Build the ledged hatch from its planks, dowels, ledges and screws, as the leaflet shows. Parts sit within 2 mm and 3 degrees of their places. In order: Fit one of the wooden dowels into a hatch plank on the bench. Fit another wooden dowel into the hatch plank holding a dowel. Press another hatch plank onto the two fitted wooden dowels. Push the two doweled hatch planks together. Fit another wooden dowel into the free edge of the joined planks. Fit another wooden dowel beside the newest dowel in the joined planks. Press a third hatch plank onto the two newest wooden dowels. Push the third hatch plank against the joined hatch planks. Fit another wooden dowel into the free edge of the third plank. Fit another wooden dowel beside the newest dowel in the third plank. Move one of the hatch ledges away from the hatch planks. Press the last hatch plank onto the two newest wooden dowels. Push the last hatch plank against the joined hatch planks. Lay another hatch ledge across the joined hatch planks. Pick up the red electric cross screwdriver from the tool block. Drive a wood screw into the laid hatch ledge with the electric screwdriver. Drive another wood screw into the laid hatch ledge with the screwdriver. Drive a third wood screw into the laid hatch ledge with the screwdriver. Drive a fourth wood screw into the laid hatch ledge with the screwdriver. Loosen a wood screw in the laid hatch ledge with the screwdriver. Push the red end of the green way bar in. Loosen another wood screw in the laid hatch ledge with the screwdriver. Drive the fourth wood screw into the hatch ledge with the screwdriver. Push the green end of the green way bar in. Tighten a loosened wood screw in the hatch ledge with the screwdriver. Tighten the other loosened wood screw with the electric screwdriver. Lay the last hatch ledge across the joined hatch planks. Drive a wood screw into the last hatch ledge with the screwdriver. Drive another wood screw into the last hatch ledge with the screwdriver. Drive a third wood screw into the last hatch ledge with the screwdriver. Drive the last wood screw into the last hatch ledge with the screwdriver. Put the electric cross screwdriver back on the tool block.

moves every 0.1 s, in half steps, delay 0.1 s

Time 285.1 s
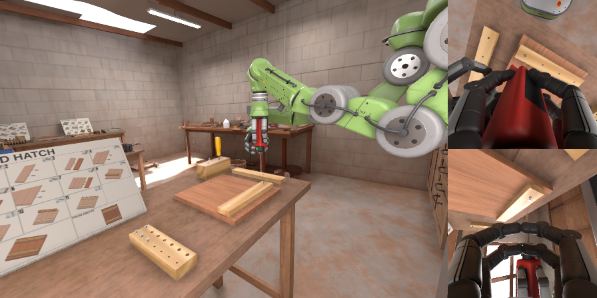C511 R533547464489565424599500486000t518492630i518505630m482506631r482493631e600507462 L533530446500600504481504402018t521516644i518482645m482484645r482517645e571498383

L499494496502460499500
Rm500498498r500502498 L496494495501460502500
L496494495501460502500
L497494497500462500500
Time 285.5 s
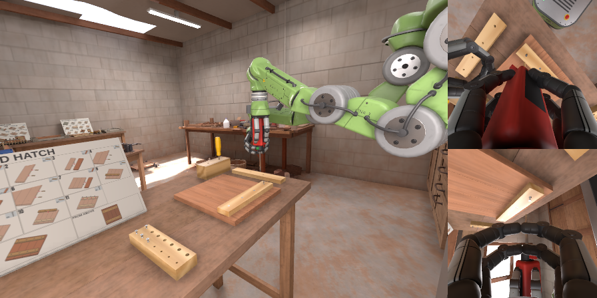C511 R533547464489565424599500486000t518492630i518505630m482506630r482493630e600507462 L532530446498600504510505401018t521516644i518482645m482484645r482517645e571498383

L499494496500462500500
L499494496500460500500
L497496497501460502500
L497496497501460502500
